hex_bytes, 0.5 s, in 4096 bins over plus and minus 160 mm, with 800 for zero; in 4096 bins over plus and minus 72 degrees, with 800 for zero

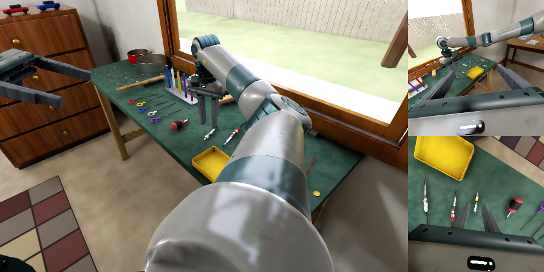R -4 455 660, 0 100 -1, -85 0 52, 36. L -313 211 471, 94 33 -4, -3 -3 -100, 128. Camera 516, -3 62 79, 100 5 0

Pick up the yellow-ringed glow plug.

7FD8169EC7FF8027F2B79801800801800800800000
